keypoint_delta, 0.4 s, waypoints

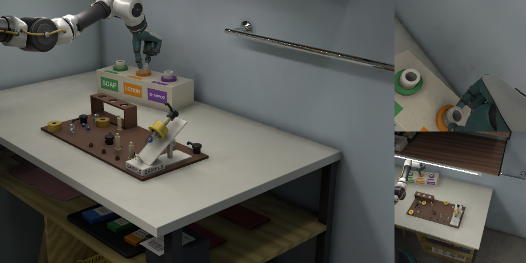R -171 546 2083, -1 100 -2, 48 2 88, 14, tips 15 25 124, 15 64 125, 6 45 62, -10 42 56, -22 42 51. Base. Camera 1469, 0 35 94, 100 0 0

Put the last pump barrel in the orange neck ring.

R500508500505500511495499491t501505499i501494499m500500500r500499501l500500500 B500500500
